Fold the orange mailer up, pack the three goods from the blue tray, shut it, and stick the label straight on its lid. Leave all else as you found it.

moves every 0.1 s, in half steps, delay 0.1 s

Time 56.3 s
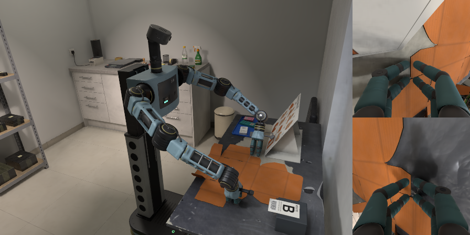C524 R556709484524586546460552425005t519489631i519510631m481510631r481489632e480627487 L603709571476586455459448425005t519511631i519490631m481490631r481511631e564626640

R507500519 L490500484m500499500
R511500524 L486500477i500499500
R511500526 L484500476
R507500519m500502501 L489498482m500498500
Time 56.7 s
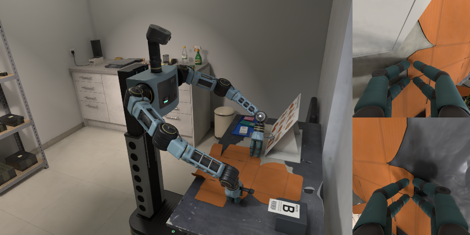C524 R557709486524586545459551424005t519489631i519510631m481510631r481489632e481627487 L601709568476586455459449424006t519511631i519489631m481489631r481511631e564626638

R503500516i500501501
L492502491i500501500
Lm500502500
Rm500498500 Li500503500m500503500
Ri500498500 Li500504500m500504500
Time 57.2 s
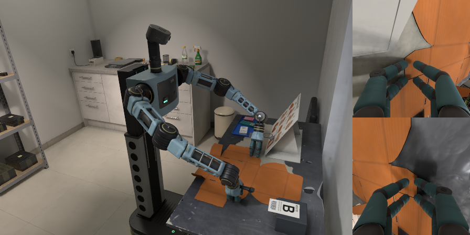C524 R557708487524586544459551424008t519489631i519513631m481513631r481489632e481626487 L601708568476586455459449424009t519511631i519486632m481486631r481511631e564626638

R504492514i500497500 L492492491
R507470517m500497500 L490470486i500505500m500505500
R511448524497500501500 L486448479503500499500i500505499m500505499
R515434534492500504500i500494498m500494498 L480434469508500496500i500508498m500508498
R519432548487500508500i500490497m500491497 L473432460515500492500i500510497m500510497
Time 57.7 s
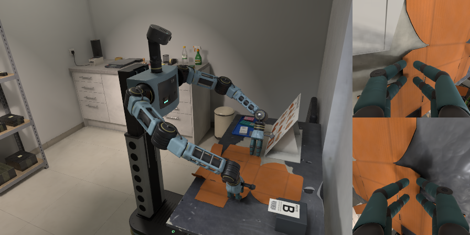C524 R559703488523588542458548423014t519489631i519519634m481519634r481489632e479622484 L601702566478588457459452423012t519511631i519483633m481483633r481511631e565621641

R523440560480498510500i500488496m500488496e527444500 L466442447520500490500i500512496m500512496e511444464
R531454568475498513500i500486496m500486496 L461456437525500487500i500513496m500513496
R535470576472498516500i500485495m500485495 L459470431529502486500i500513495m500513496
R530486566476500516500i500488496m500488496 L464488441527502487500m500510497
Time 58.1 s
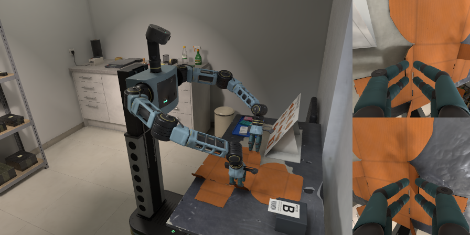C524 R563693496517594529456534417003t519489631i519508630m481508630r481489632e483612484 L596693558485594470456466417001t519511631i519494629m481494629r481511631e567612634

R518498543484500512500 L476498463m500503499
Ri500501501m500501501 Li500498501m500498501
Ri500503502m500503502 L494500498503498499500i500496502m500496502
Ri500505503m500505503 Li500495503m500494503
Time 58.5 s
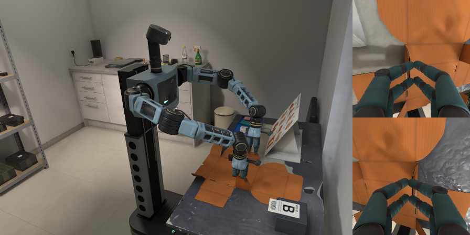C524 R566692501512597522454525415000t519488631i519502628m481503627r481488632e488610487 L593692553488597477454474415000t519511631i519497628m481497628r481512632e566610628

Ri500507504m500506504 Li500494503m500493503
Ri500508504m500508504 Li500493503m500492503
Ri500509504m500509504 Li500492503m500491503
Ri500510503m500510504 Li500492503m500491503
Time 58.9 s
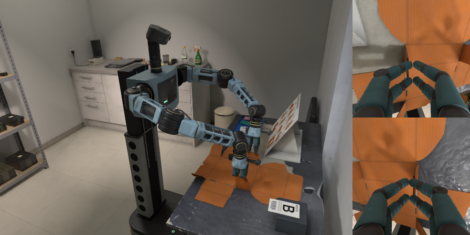C524 R566692501512597523454525415000t519489631i519505629m481505629r481488632e488609487 L593692553488597477455474415001t519511631i519493629m481494629r481511631e566609628

R503506511497500503500i500511503m500510504 L490506491504502499500i500492504m500491504
R510508528490500505500i500511503m500510504 L482506476510502495500i500492503m500492503
R518510543487500507500i500510503m500510503 L475510461514500494500m500492503
R522516551487500507500i500510503m500509503 L471516453513500493500i500493503m500492503
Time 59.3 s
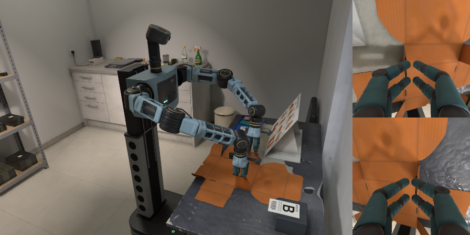C524 R568691505509598518454520414004t519489631i519509630m481509630r481489632e491609490 L591691549491598482454480414004t519511631i519490630m481491630r481511631e565609624

R524520551i500510503m500510503 L471520453i500493503m500492503
R522526549497502501500i500510503m500509504 L473526454503500499500i500492503m500491503
R515522538m500509504 L477524466499500502500
R507516523m500509504 Li500492503m500491503
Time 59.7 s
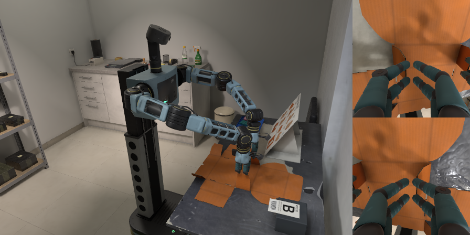C524 R571694512508598516454518413006t519489631i519511631m481510631r481489632e496610496 L587694542492598483454481413005t519511631i519490631m481490631r481511631e562611616

Ri500509503m500509503 Lm500491503
L497504501
R496504499500500500500
hold
Ri500507502
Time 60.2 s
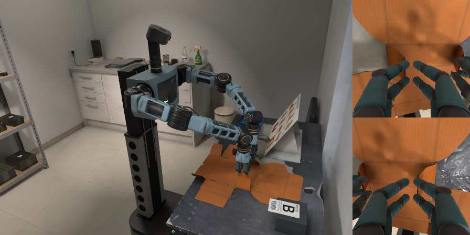C524 R572695514509598516454519413007t519489631i519512631m481512632r481489632e497611497 L587694541491598483454481414006t519511631i519488632m481489632r481511631e562612615

Rm500507502
R496508501503500499500 L497508503
R501518509507500498500i500506502 L492518493495500503500
R507530519513500493500m500507501 L486530483489500507500m500493502
R509542524518500491500 L486544479482500511500
R508550521520500490500i500506502m500507501 L487552481479500512500
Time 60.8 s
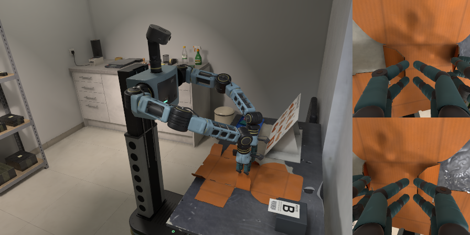C524 R573697516511597521454523414007t519489631i519511631m481511631r481489632e497614498 L585697538489597479454477414006t519511631i519489632m481489632r481511631e560615614

R502554513519500491500 L492554491480500510500m500493501
R499550504515500492500m500503501 L498550499485500508500i500495501m500495501
R496534501i500503501m500496499 L499534504m500503499
Ri500501500m500494499 Li500500499m500506498
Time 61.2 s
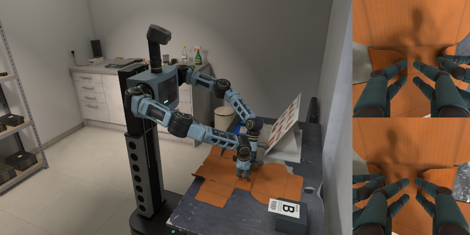C524 R574705518515594530456534417010t519489631i519515632m481517632r481489632e496621499 L584705536483594470455466417010t519511631i519484633m481483633r481511631e559622614

Ri500502500m500495499 Li500501500m500506499
Ri500502501m500496500 Lm500505499
Li500500501
Rm500498500 Li500500501m500501500
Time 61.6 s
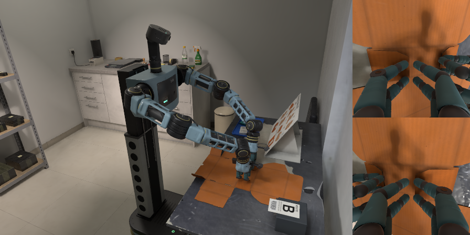C524 R574706517517594531456535417007t519489631i519512631m481510631r481489632e496622500 L585706537484594469456465418007t519511631i519487631m481490631r481511631e558622614

R499480504502500501500i500502502m500499500 L496478499497500501500m500499500
R497438503504500499500 L496436501i500500501
R496396499m500501500 L499394504i500501500
R494368498 L500368508497500501500
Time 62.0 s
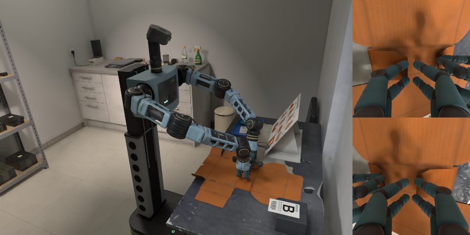C524 R575699517517593532456536418009t519489631i519514633m481509631r481489632e494617495 L585699536483593468456464418007t519511631i519487632m481489631r481511631e562618618

R492388498503500499500i500498499 L497388510
R494430500i500497498m500501500 L498430506
R496470499
Ri500498499 L500492500
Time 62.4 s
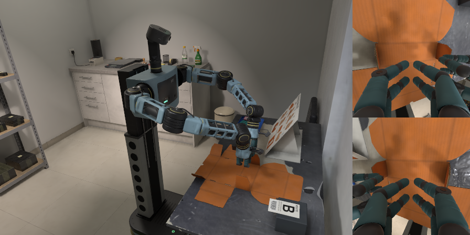C524 R574685517518593533456537418007t519489631i519512631m481511631r481489632e491610491 L585685537483593467456463418007t519511631i519488632m481489631r481511631e565610622

hold
hold
hold
hold
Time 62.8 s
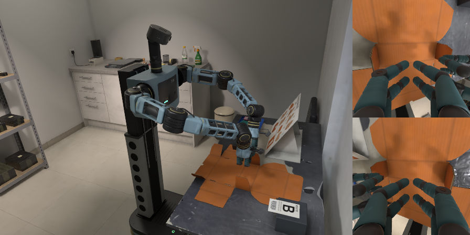C524 R574685517517593533456537418006t519489631i519511631m481511631r481489632e491610491 L585685537483593467456463418007t519511631i519488632m481489631r481511631e565610622

L497500503
R497500503 L499500504
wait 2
L497498503
hold
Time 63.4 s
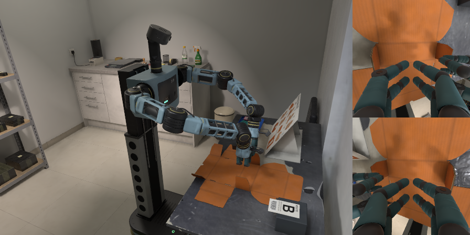C524 R574685517517593533456537418006t519489631i519511631m481511631r481489632e491610491 L585685538483593467456463418007t519511631i519488632m481489631r481511631e565610623

hold
R452494493503500499500e467480466 L474492550497500501500e516478555
R406488485503500497500e425472432 L448486599493500502500
R366484481505500497500e388466415 L425482640492500504500
R350482482507500498500e375474419 L412482655492500506500
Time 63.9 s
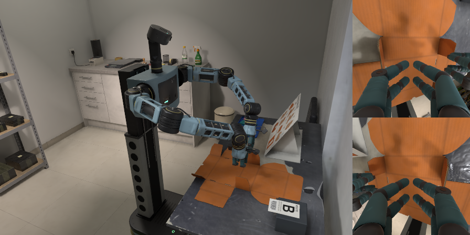C524 R563684515519592534457539419006t519489631i519511631m481511631r481489632e482606482 L579684549483592465456461419007t519511631i519488632m481489631r481511631e568605638

R348486484507500498500 L410490654492502506500
R350498484509500499500 L410506654494502506500e472496657
R353504487509500499500 L411514650494502506500e456500654
R352512491 L412522646494500506500e443506641
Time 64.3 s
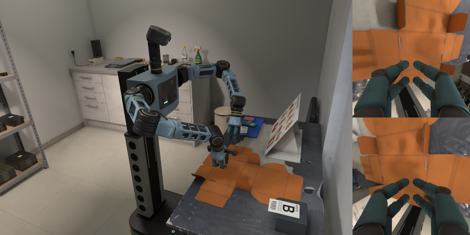C524 R539682513521590537457543421006t519489631i519511631m481511631r481489632e459602472 L565683574481590461457456421007t519511631i519488632m481489631r481511631e565602665

R351518493507498498500 L425546619e451516604
R357524495507498498500 L442566585
R388544496 L465558546
R425564499 L483536520
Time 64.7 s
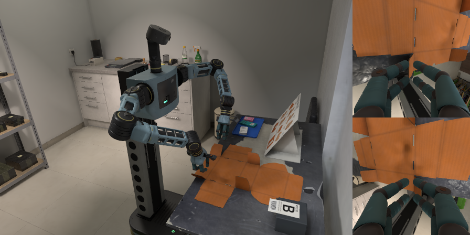C524 R516686512523589540458546422006t519489631i519511631m481511631r481489632e437604471 L555692590479589459458454422007t519511631i519488632m481489631r481511631e558605679

R462556501
R482534503
hold
hold
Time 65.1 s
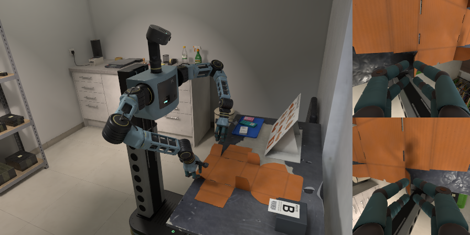C524 R512693512522589541458547422006t519489631i519511631m481511631r481489632e436606471 L555693591479589459458454422007t519511631i519488632m481489631r481511631e558606679

hold
hold
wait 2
R500500500 L498500499
hold
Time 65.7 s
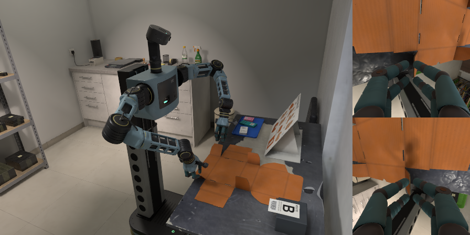C524 R512693512522589541458546422006t519489631i519511631m481511631r481489632e436606471 L555693591479589459458454422007t519511631i519488632m481489631r481511631e558606679

R500500500
L500500500
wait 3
R505508512 L489504488
R509516524497500501500 L482512476503500499500
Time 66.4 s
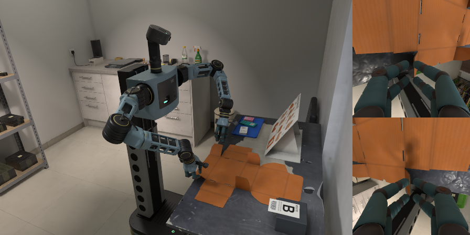C524 R512694512522589541458546422006t519489631i519511631m481511631r481489632e436606471 L554694591479589459458454422007t519511631i519488632m481489631r481511631e558606678

R512522529 L478518470
R511520526 L483520474
R505514516
R502504513 L492504491501500498500
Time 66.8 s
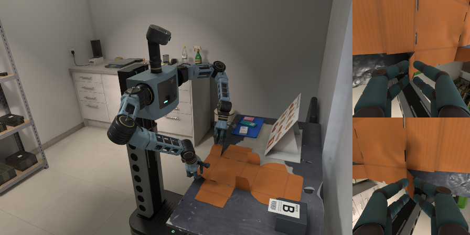C524 R514697516521589540458545421006t519489631i519511631m481511631r481489632e442607471 L552697586479589461458455421006t519511631i519488631m481489631r481511631e561607673

R508490521490500505500 L486490483510500495500
R516476536480500510500 L479478466520500490500
R526470550470500516500 L473474452528500486500
R529472555470500516500 L472476447528500484500
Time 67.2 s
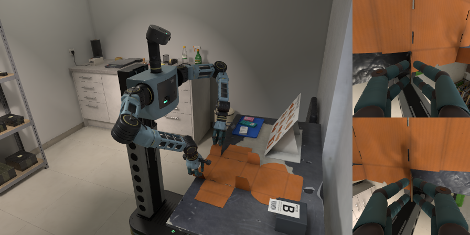C524 R516695521517593532456536418006t519489631i519511631m481511631r481489632e448606471 L549694582483593468456464418006t519511631i519488631m481489631r481511631e564605665

R522480543477500512500 L478482462521500488500e523480421
hold
hold
R497498503498500499500 L496498501m500501500
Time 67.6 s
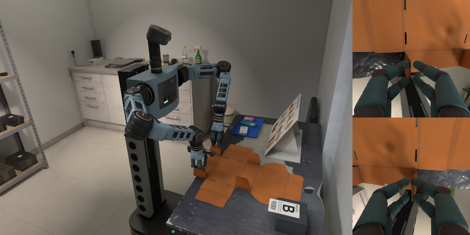C524 R519693525511597523454526415006t519489631i519511631m481511631r481489632e458604472 L547692577488597477454474415006t519511631i519488631m481489631r481511631e567603656

hold
hold
hold
R509502519493500502500 L489504482506500495500
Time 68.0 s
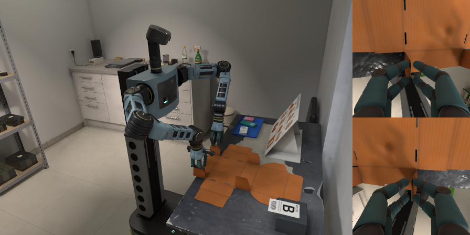C524 R519693525512597523454526415006t519489631i519511631m481511631r481489632e458604472 L547692577488597477454474415006t519511631i519488631m481489631r481511631e567603656

R520506538488500505500 L478508464513500493500
R528512553487500507500e589502530 L470512449513500493500
R529518555 L469518446
R527524555500500500500 L470522449500500500500
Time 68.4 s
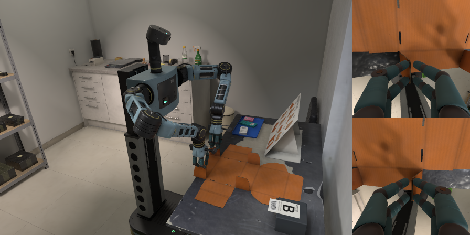C524 R523694532509598517454519413006t519489631i519511631m481511631r481489632e469605476 L543694570491598483454481414006t519511631i519488631m481489631r481511631e568604644

R524530551508500496500 L471528453492500504500
R519536546516500490500 L475536459483500507500i500501500
R516544536523500488500 L479544466476500511500i500501499
R513548527523500486500 L484550476476500511500
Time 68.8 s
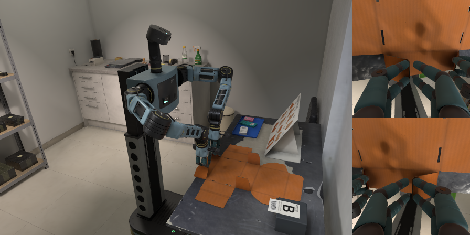C524 R527701540513596525455528415006t519489631i519511631m481511631r481489632e474610478 L539701562487596475455472416006t519511631i519489631m481489631r481511631e568609639

R507550517518500489500 L490550484480500510500
R503536509 L494536492
R499520504506500495500i500499500
hold
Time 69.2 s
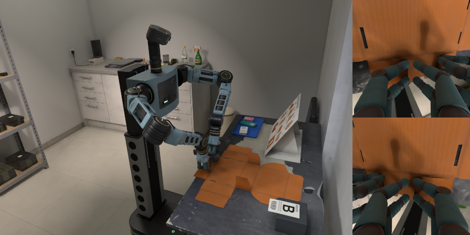C524 R528706542516594531456535417005t519489631i519510631m481510631r481489632e473614479 L538706561483594469456465418005t519511631i519490630m481490631r481511631e567615640

Li500499501m500499500
Ri500501501
Rm500502501 Lm500498501
R499478504i500502501 L497484501t500512500i500485501m500484501r500512500
R497436501502500501500 L499452504t500524500i500469500m500468500r500524500e506466508
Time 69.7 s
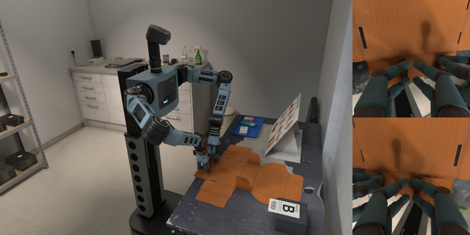C524 R528706542517593531456536418005t519489631i519510631m481510631r481489632e473615478 L538706561483593469456464418009t519513631i519488631m481488631r481513631e567615640

R499394491503500499500i500502501 L506424502503500499500t500534500i500453497m500453497r500534500e507452511
R496372474503500499500 L515412498506500495500i500471499m500471499r500527500e507442504
R497386442504500499500 L529418488510500495500m500487499r500517499
R502420400504500499500i500500499 L545430478513500493500i500499501m500500501
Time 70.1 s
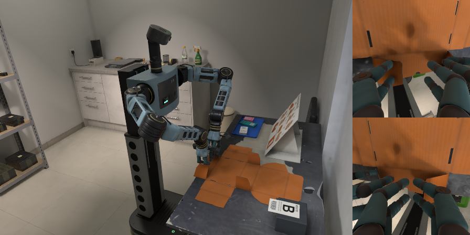C524 R528688538518593532456537418007t519489631i519511632m481511631r481489632e465606474 L540694560485594471455467417079t519546631i519450630m481450630r481544632e568607641

R505454363507500498500 L563452467517500493500i500502501
R502480341507500498500e416488482 L581480456520500490500
R491496336508500496500 L591506449523500486500m500501500
R477512340510500495500 L594524448525500487500i500501500
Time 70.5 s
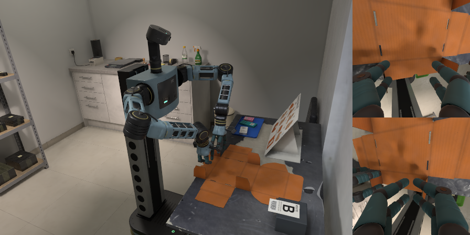C524 R528683514519591536457541420006t519489631i519511631m481511631r481489632e451603471 L552689554490598481454478414079t519547631i519452631m481452631r481547631e568603634

R464524342513500493500i500500501 L588538452523500486500
R457532344513500492500 L580550458523500486500
R455550356511500493500 L565566466519500487500
R459576378508500494500 L551582476516500488500
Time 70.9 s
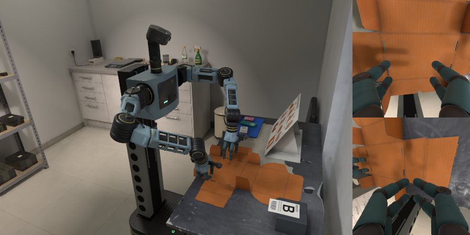C524 R522688489523587543458549423006t519489631i519511631m481511631r481489632e440607471 L566696546496600495453493412078t519547631i519452631m481453631r481547631e564609619

R467582412 L534576485511500491500
R481558452 L520550496
R491526482499500497500 L508524500504500495500
hold
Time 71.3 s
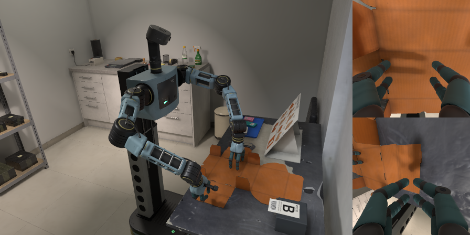C524 R518698477524586546459551425006t519489631i519511631m481511631r481489632e442611471 L571706544499600500453500412078t519547631i519452631m481453631r481547631e560615612

hold
hold
hold
hold
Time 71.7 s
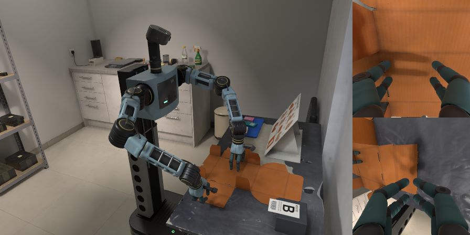C524 R518698477525586545459551425006t519489631i519511631m481511631r481489632e441611471 L571706544500600501453501412078t519547631i519452631m481453631r481547631e559615611

R501498504
hold
hold
hold
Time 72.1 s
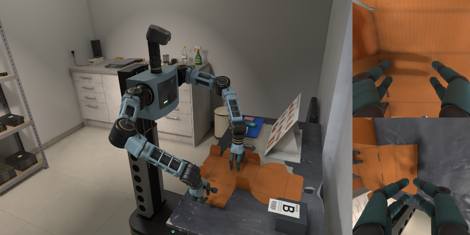C524 R518698477525586545459551425006t519489631i519511631m481511631r481489632e441611471 L571706544500600501453501412078t519547631i519452631m481453631r481547631e559615611

R503530505500498500500 L499508502
R506558506 L499520502
R506566506 L501528503
R506552506 L502530501
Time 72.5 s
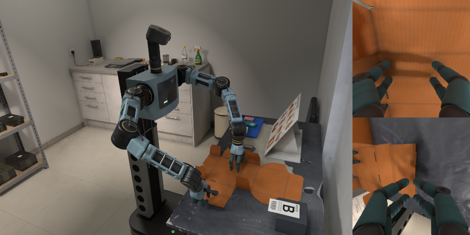C524 R519705478524586546460552424006t519489631i519511631m481511631r481489632e445614472 L571708544500600501453501412078t519547631i519452631m481453631r481547631e558617611

R503530505 L501522503
R500514506
R504504508e513498500 Lt500501500r500501500
R508502513
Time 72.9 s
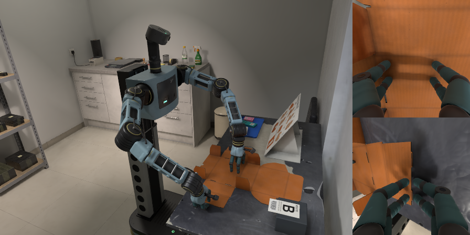C524 R519709479524586545460552424005t519489631i519510631m481511631r481489632e447616472 L571709544501600500452500412078t518547631i519452631m481453631r481547631e558618610

R512500521i500501500
R512500523
Lt500501500
hold
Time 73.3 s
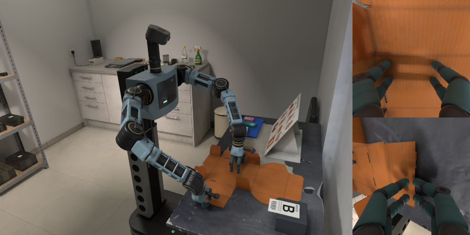C524 R520709481524586545460551424006t519489631i519511631m481512631r481489632e448615472 L571709544501600500452500412078t518547631i519452631m481453631r481547631e558618610

R505502510m500499500 Lt500502500
hold
Rm500498500 Lr500502501
Rm500497500 Lm500500501
R505492510
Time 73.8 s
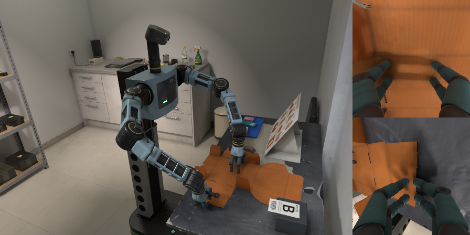C524 R520709481524586545460551424006t519489631i519511631m481513631r481489632e449615472 L571709544500600500452500412078t518547631i519452631m481453631r481547631e558618610

R507470513m500496500
R510450520497500501500m500495500 Li500501500
R513436525495502503500m500492499 Lt500499500
R518436535490502505500m500489498
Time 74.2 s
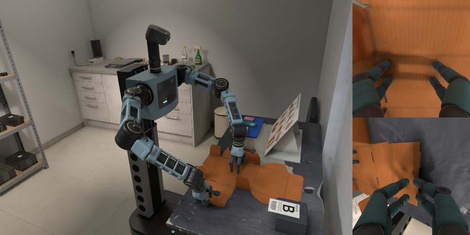C524 R521704482523587544460550423006t519489631i519511631m481519634r481489632e447612471 L571709544500600500452500412080t518548631i519452631m481452631r481547631e558618610

R524440545485500508500m500486496 Lr500503500
R529448553479500512500m500483495
R533458561475500513500m500481494
R537468568472500514500m500480493 Li500502500r500504500
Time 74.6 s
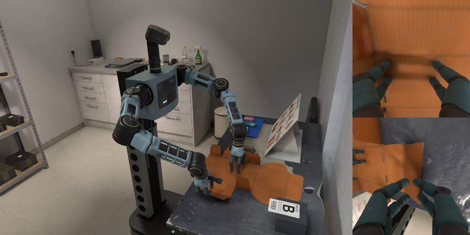C524 R524693489517593534456538418006t519489631i519511631m481519634r481489632e448606471 L571709544500600500452500412079t518547631i519452631m481451631r481546631e558618610

R538480573472500514500m500480492
R521488540488500505500m500484494e530484503 Li500502500m500503500r500505500
R487490475518502491500e459502496 Li500502501
R458500420546502475500m500505502e414524492 Lm500503500
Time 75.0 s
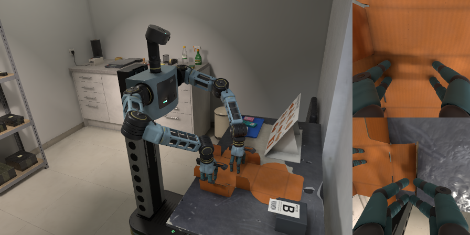C524 R528690496512596525455528415007t519489631i519512631m481501627r481488632e454603471 L572710545500600500452500412079t518549631i519453631m481452631r481547631e558618610

R444522397565500466500m500509504 Lr500504501
R449544402571500461500i500498500m500510504 Li500500501
R461558418571500459500i500499500 Lt500499501r500505501
R474550444559502464500
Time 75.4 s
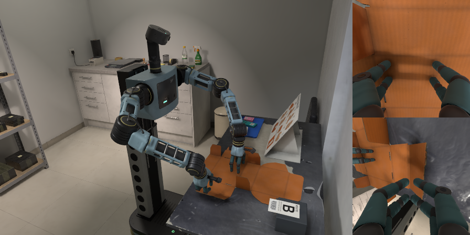C524 R520694482526579555462561430006t519489631i519511631m481509631r481488632e444613471 L571709544500600500452500412079t518548631i519452631m481453631r481546631e558618610

R487532469 Lr500506500
hold
R501504498504502495500 Lt500500499
Lr500507499
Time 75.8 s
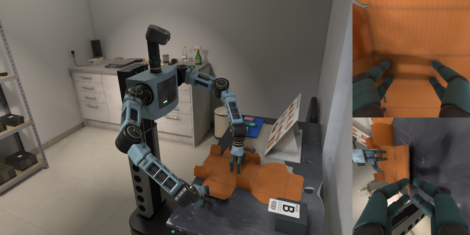C524 R518699477537562569471579445006t519489631i519511631m481511631r481489632e447620473 L571709544500600500452500412078t518547631i519453631m481453631r481546632e558618610

hold
L497514501
Lm500500501
Lr500507500
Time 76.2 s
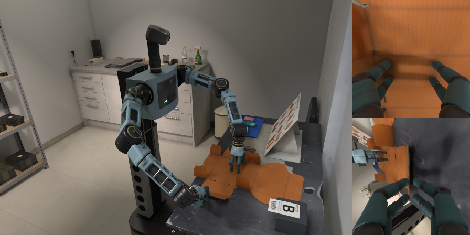C524 R518699477537562569471579446006t519489631i519511631m481511631r481489632e447620473 L571709544500600500452500412079t518547631i519452631m481453631r481546631e558618610

Lr500508500
R500500500
Lm500499500
Lr500508500
Lr500508500
hold
Li500502500
R503500503t500495500i500506500m500506500r500495500 Lr500509500
R511504518t500494500 Lr500509499
